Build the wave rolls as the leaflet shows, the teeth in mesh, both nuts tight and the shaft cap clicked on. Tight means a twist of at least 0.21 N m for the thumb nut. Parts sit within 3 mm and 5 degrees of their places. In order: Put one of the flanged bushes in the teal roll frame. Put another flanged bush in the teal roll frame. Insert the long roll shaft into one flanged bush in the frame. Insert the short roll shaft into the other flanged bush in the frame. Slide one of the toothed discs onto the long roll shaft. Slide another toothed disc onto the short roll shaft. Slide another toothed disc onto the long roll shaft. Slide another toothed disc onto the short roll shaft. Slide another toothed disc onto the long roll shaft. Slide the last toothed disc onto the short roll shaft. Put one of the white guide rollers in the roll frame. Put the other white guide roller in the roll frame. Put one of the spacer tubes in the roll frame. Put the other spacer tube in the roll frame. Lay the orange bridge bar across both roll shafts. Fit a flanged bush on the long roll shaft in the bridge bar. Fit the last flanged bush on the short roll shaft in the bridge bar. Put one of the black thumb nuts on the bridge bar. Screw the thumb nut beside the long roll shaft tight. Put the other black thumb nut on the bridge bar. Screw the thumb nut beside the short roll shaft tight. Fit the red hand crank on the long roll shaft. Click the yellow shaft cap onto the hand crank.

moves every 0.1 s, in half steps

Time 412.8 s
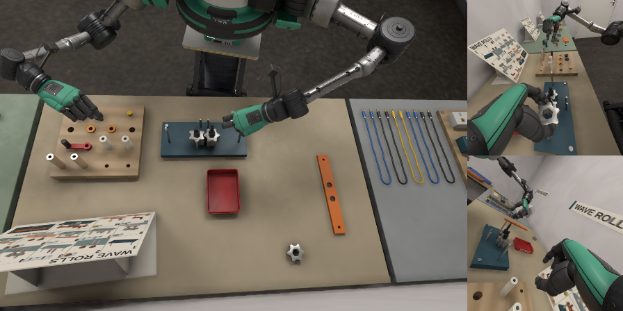C566 R418680350545586477577450461019t515523624i515571626m506543574r490540566l478539560e402684437 L519687357479588542588499547039t515480624i523426625m507427625r490458556l478458551e623632393

L409488483498486500500e449482443
L421494490499488502500e454482454
L446514499498490500500e468494469
L467514500e477494481
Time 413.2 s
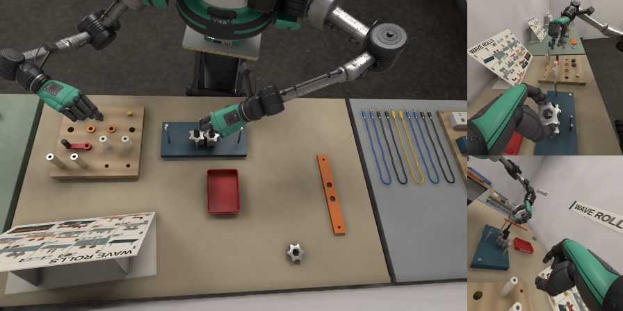C566 R417680350545586477577450461019t515523624i515571626m506543574r490540566l478539560e402685437 L504687355475588540584500554039t515480624i523426625m507427625r490458556l478458551e613629382

L488514501
L498504500
hold
hold
hold
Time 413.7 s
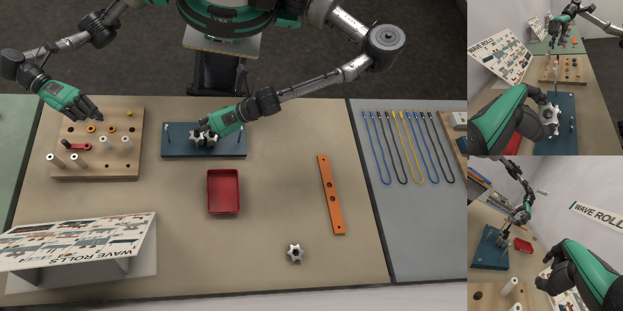C566 R418680350545586477577450460019t515523624i515571626m506543574r490540566l478539560e402684438 L503688355475589539584500554039t515480624i523426625m507427625r490458556l478458551e612629381

hold
hold
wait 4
L500508498505498503500
L501518498510496506500
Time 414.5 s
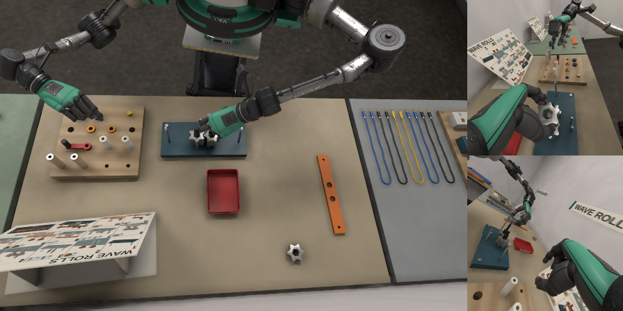C566 R418680350545586477577450461019t515523624i515571626m506543574r490540566l478539560e402684438 L503689355474588540584500554039t515480624i523426625m507427625r490458556l478458551e612630381

L501534498507496504500
L502542500
L500546502
L498540500
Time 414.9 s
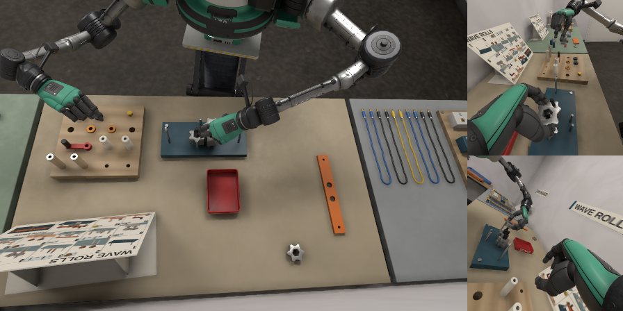C566 R418680350545586477577450461019t515523624i515571626m506543574r490540566l478539560e402684438 L503697355472586542583500556039t515480624i523426625m507427625r490458556l478458551e611634381

L500528500
L500518500
L500512502
L500510502
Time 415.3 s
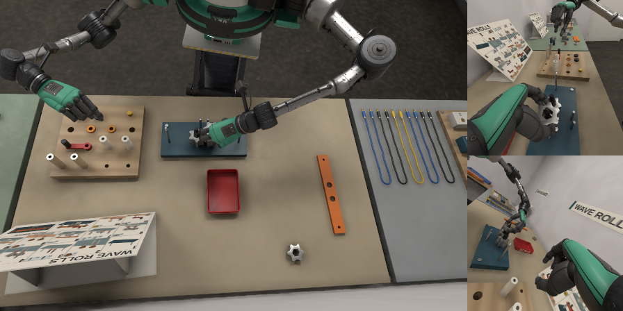C566 R418680350545586477577450461019t515523624i515571626m506543574r490540566l478539560e402684438 L503702355472586542583500556039t515480624i523426625m507427625r490458556l478458551e610637380

L500512500
L500518500e495502495
L500522500e495504495
L500520500e497506497
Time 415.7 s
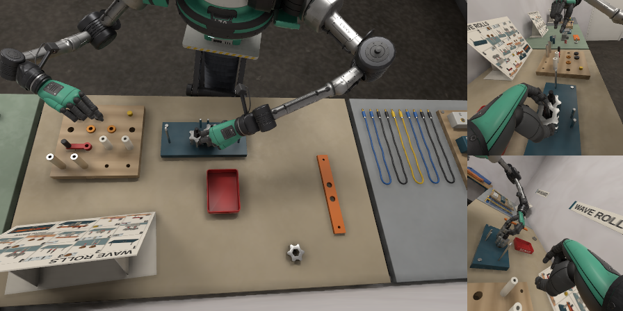C566 R418680350545586477577450460019t515523624i515571626m506543574r490540566l478539560e402684438 L503706355472586542583500556039t515480624i523426625m507427625r490458556l478458551e610638379

L500510500
hold
hold
hold
L500500502t503484497i500508499m499507498r500499500
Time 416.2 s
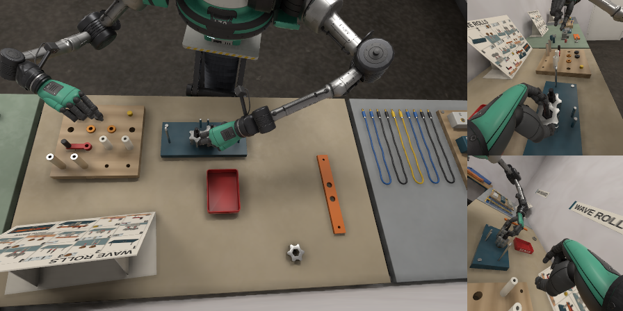C566 R418680350545586477577450461019t515523624i515571626m506543574r490540566l478539560e402684437 L503708355472586542583500556039t515480624i523426625m507427625r490458556l478458551e609638379

L500502500t501495500i500503500m500503500r500499500
Lt500501500i500499500m500499500r500501500
Lt500501500i500499500m500499500r500501500
Lt500501500i500498500m500498500
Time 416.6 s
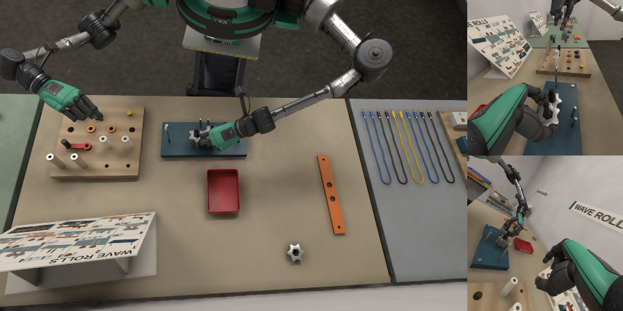C566 R418680350545586477577450461019t515523624i515571626m506543574r490540566l478539560e402684437 L503708355472586542583500556044t515483624i523424625m507425625r490458556l478458551e609638379

L500496502t500501500i500498500m500498500
L500484502t500504500i500495500m500495500r500500501l500501501
L500468500r500502503l500501503
L500452500i500498500r500501506
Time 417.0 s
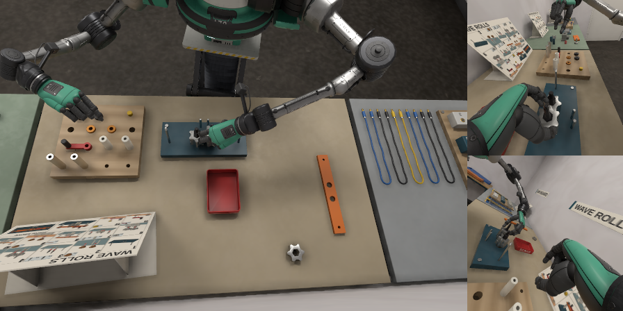C566 R418680350545586477577450461019t515523624i515571626m506543574r490540566l478539560e402684437 L503704355472586542583500556051t515486624i523420625m507420625r490459558l478459552e610637379

L502446500r500501504l501501506
L500450500r500500503l501500504
L500462500m499500500r500500502
L500478500r500500502l500500502
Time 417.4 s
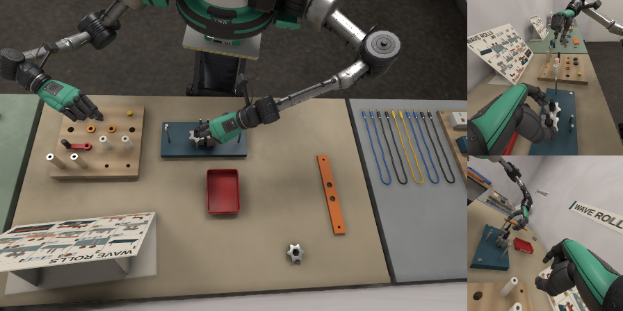C566 R418680350545586477577450461019t515523624i515571626m506543574r490540566l478539560e402684437 L503694355472586542583500556052t515487624i523420626m506420625r490460562l478460557e611634381

Lr500500502
Lr500500502
Lr500500502l501500501
R500500500 Lr500500502
R500506500 L500498500l501501501
R500516500e505520495 Le502502500
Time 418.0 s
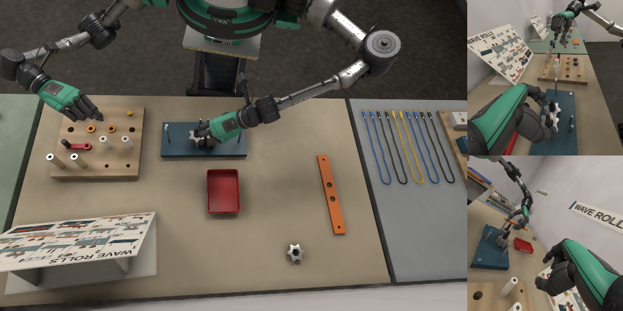C566 R418680350545586477577450461019t515523624i515571626m506543574r490540566l478539560e402685438 L503694355472586542583500556052t515487624i523420626m506420625r490460566l479460559e612633381

R500526500e506534492 L500498500e504510499
R500532500e506544492 Le506520499
R500532498e502542493 Le506522501
R500534500e502542493 Le506524499
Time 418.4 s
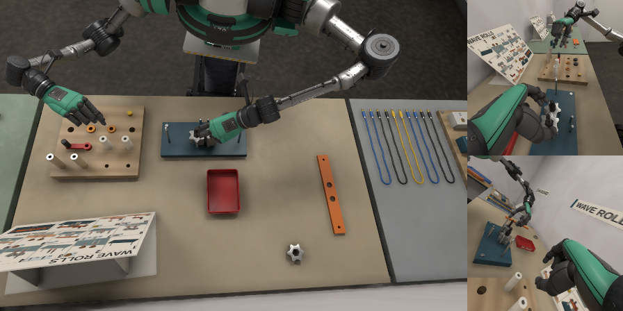C566 R418687350545586477577450461019t515523624i515571626m506543574r490540566l478539560e403693436 L503694355472586542583500556052t515487624i523420626m506420625r490460566l479461560e613637381

R500528500e501538494 L500498502e506524499
R500520502e501530496 L500500500e504518499
R500512502e501520498 Le502512500
Re503508497 L500498500
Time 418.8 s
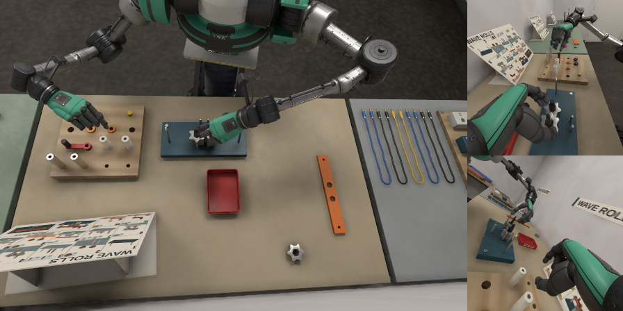C566 R418692350545586477577450460019t515523624i515571626m506543574r490540566l478539560e404699435 L503694355472586542583500556052t515487624i523420626m506420625r490460566l479461560e614641380

hold
hold
hold
hold
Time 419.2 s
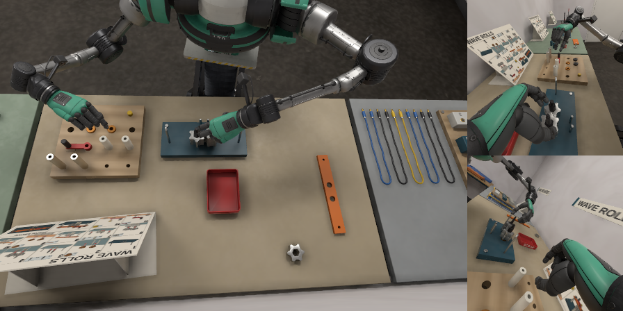C566 R418692350545586477577450461019t515523624i515571626m506543574r490540566l478539560e404699435 L503694355472586542583500556052t515487624i523420626m506420625r490460566l479461560e614640381

L502482500t500504500i500496500m500496500
L506464492500498498500
L523464470495490497500
L542476444493482496500
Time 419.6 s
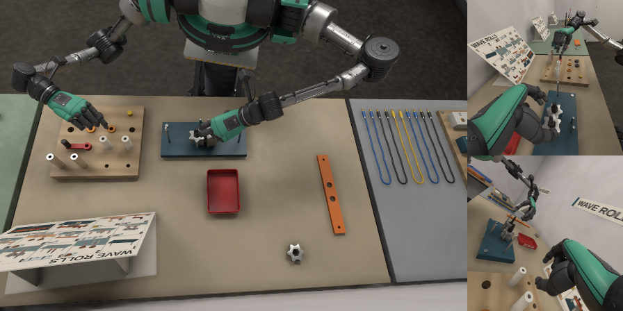C566 R417692350545586477577450460019t515523624i515571626m506543574r490540566l478539560e404699435 L505689352471587540581500558059t515490624i523416626m506416625r490460566l479461560e615639382

L558492426490476492500
L564500418489472490500
L565508414489470490500e514490515
L565510414491470490500
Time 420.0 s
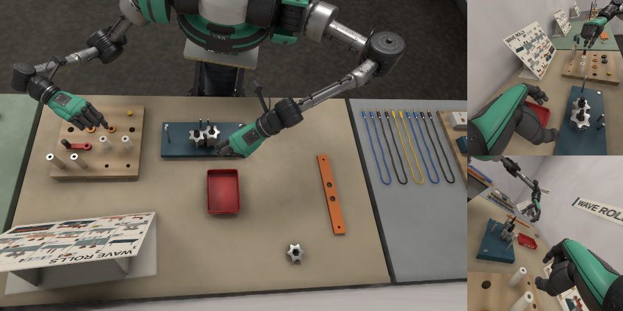C566 R418692350545586477577450460019t515523624i515571626m506543574r490540566l478539560e404699435 L518689335470591529569500573060t514491624i523416626m506416625r490460566l479461560e619638386

L563512414491472488500
L563516414491472488500
L563518414491472488500
L564520416490472486500
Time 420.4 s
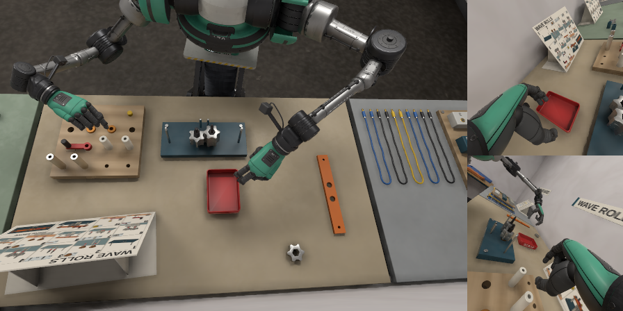C566 R418692350545586477577450460019t515523624i515571626m506543574r490540566l478539560e404699435 L532692317473595518553499585060t514491624i523416626m506416625r490460566l479461560e619638387

L564522416492472485500
L562522415493472487500e483492481
L562524415493472487500
L562524415492472485500
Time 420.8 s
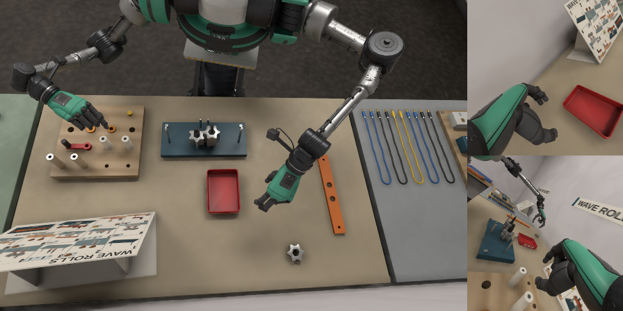C566 R418692350545586477577450461019t515523624i515571626m506543574r490540566l478539560e404699435 L545697299479597508535499594060t514491624i523416625m506416625r490460566l479461560e616637384

L562530415494472485500
L562532415494472485500
L560536417496472484500e456504461
L558536418497472486500e449506459
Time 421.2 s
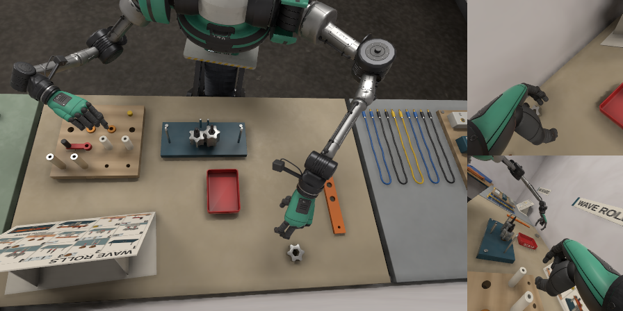C566 R418692350545586477577450460019t515523624i515571626m506543574r490540566l478539560e404699435 L559703282488599503515499599060t514491624i523416626m506416625r490460566l479461560e609638377

L556540418497472486500
L555546421497474486500
L547550431499478488500
L536550446500482490500
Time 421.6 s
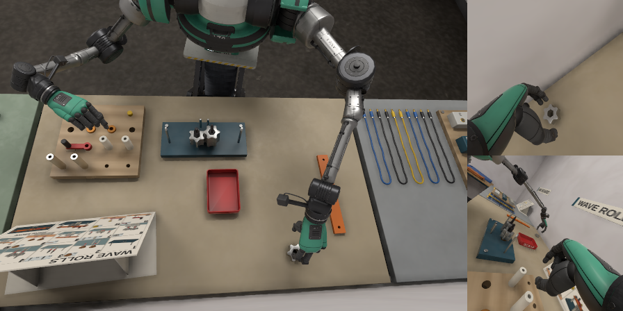C566 R418692350545586477577450460019t515523624i515571626m506543574r490540566l478539560e404699435 L571712266497600501497499600060t514491624i523416625m506416625r490460566l479461560e596644368

L522546466498488492500
L510536481497494497500
L502522493
hold
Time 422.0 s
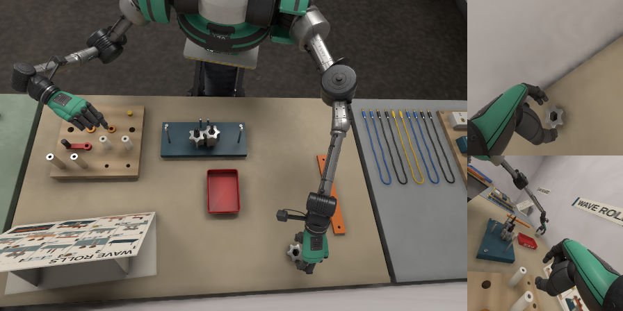C566 R418692350545586477577450460019t515523624i515571626m506543574r490540566l478539560e404699435 L574720261500600501491499600060t514491624i523416625m506416625r490460566l479461560e589650365

hold
hold
hold
L500510498
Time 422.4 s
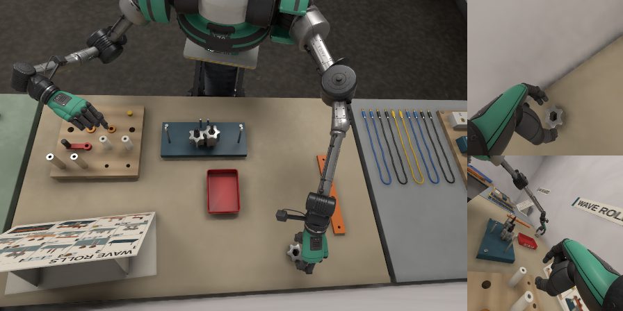C566 R418692350545586477577450460019t515523624i515571626m506543574r490540566l478539560e404699435 L574720261500600500491500600060t514491624i523416625m506416625r490460566l479461560e589650365

L500522498
L498532499
L500532498
L500528500
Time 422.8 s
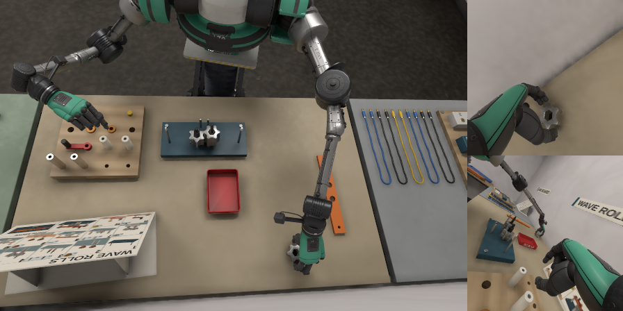C566 R418692350545586477577450460019t515523624i515571626m506543574r490540566l478539560e404699435 L574727260500600500491500600060t514491624i523416625m506416625r490460566l479461560e587654365

L500520500
L500510500
hold
hold
L500502500t501496500i500502500m500503500
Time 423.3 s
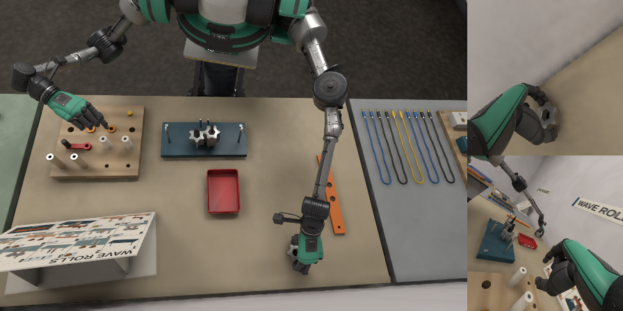C566 R418692350545586477577450460019t515523624i515571626m506543574r490540566l478539560e404699435 L574729260500600500491500600060t514491624i523416625m506416625r490460566l479461560e586656365

Lt501494500i500505500m500505500
hold
Lt500495500i500505500m500505500
Lt500496500i500505500m500505500
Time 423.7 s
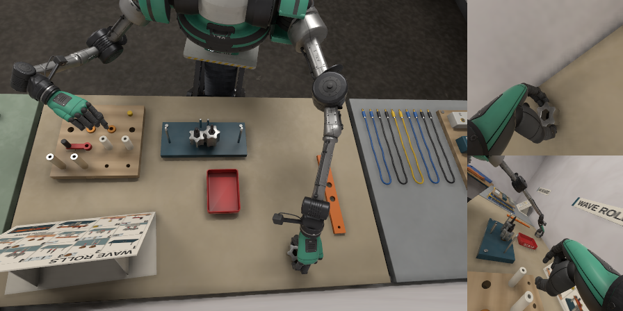C566 R418692350545586477577450460019t515523624i515571626m506543574r490540566l478539560e404699435 L574729260500600500491500600048t515484624i523422626m506422625r490460566l479461560e585656365

Lt500496500i500505500m500505500
Lt500496500i500505500m500505500
Lt500499500i500501500m500501500
Lt500492499i500504499m500503499r500500499l500500499
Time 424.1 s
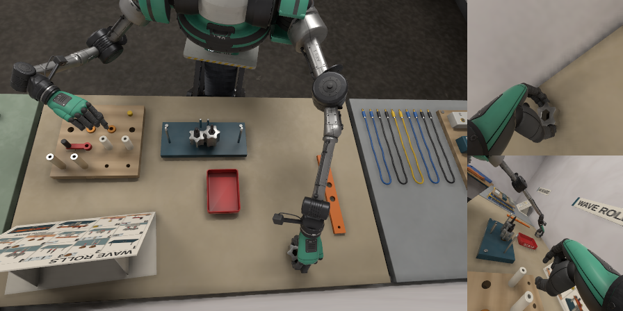C566 R418692350545586477577450460019t515523624i515571626m506543574r490540566l478539560e404699435 L574729260500600500491500600044t515483625i524424626m506425626r490460566l479461560e585656365

Lt501483497i499508499m500506498r500500497l500500497
Lt502478495i499511498m500509497
Lr500500497
Lt502479495i499513497m500511497r500500497l501499497
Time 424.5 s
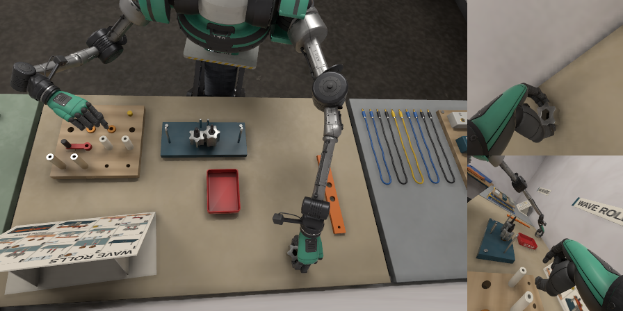C566 R418692350545586477577450460019t515523624i515571626m506543574r490540566l478539560e404699435 L574729260500600500491500600040t515481624i523425625m506426625r490460562l479461557e585656365

hold
Li499513498r500500497
Lr500499497l500500498
hold
Lr500499498l500500498
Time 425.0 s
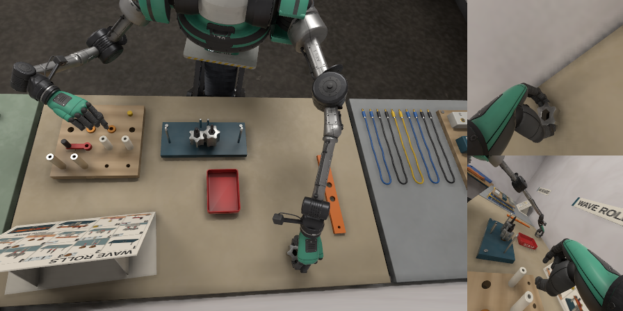C566 R418692350545586477577450460019t515523624i515571626m506543574r490540566l478539560e404699435 L574729260500600500491500600040t515481624i523425626m507427625r490459558l479460553e585656365

L500498502
hold
Lt503478495r500499499l500499499
hold
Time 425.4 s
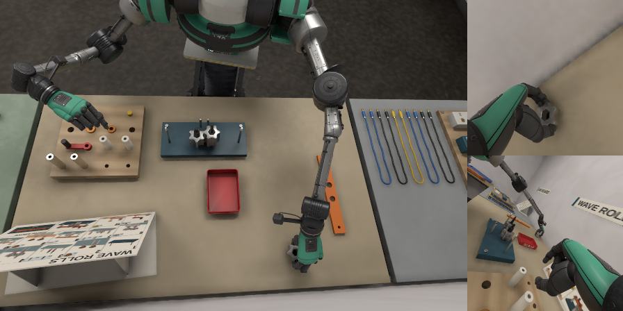C566 R418692350545586477577450460019t515523624i515571626m506543574r490540566l478539560e404699435 L574729260500600500491500600040t515481624i523425626m507427625r490458557l478459552e586656365

L499486502
L497468503r499499499l500499499
L488448511e526452506
R500498502 L476432527500504500500
